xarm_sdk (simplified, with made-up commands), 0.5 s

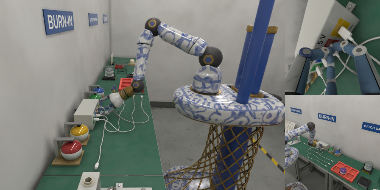R 619 -21 50, 81 1 -59, -59 2 -81, 4, tips 0 -3 140, 13 2 144, -13 2 144. Base. Camera 441 946 535, -5 -93 -37, -100 4 4
arm.set_servo_cartesian([618.9, -21.4, 49.8, -126.1, 1.3, -90.3])
arm.set_gripper_position(22)
arm.move_thumb(0.0, -3.5, 140.3)
arm.move_index(12.9, 1.7, 144.0)
arm.move_middle(-13.0, 1.9, 144.1)
base.move(0.0, 0.0, 0.0)

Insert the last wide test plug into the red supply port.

arm.set_servo_cartesian([626.2, -21.5, 49.7, -125.9, 1.2, -90.3])
arm.set_gripper_position(0)
arm.move_thumb(0.0, 1.0, 137.8)
arm.move_index(-8.7, -5.0, 131.3)
arm.move_middle(8.7, -5.0, 131.5)
base.move(0.1, 0.0, 0.0)
